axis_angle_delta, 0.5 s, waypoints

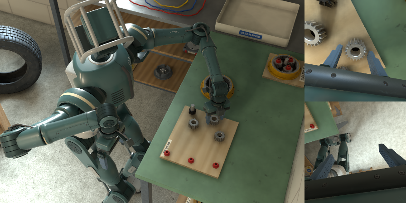R 260 -325 335, 0 0 -100, 0 -100 0, 110. L 478 194 38, 0 0 -100, 68 73 0, 62. Base. Camera 730 -944 1500, -29 58 -76, 90 43 -2

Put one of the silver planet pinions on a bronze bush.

right position: 0.0 0.0 0.0
left position: 0.0 0.0 0.3; rotation: 0.31 0.16 -0.94 0.8; gripper: 3.7
base: 0.0 0.0 0.0
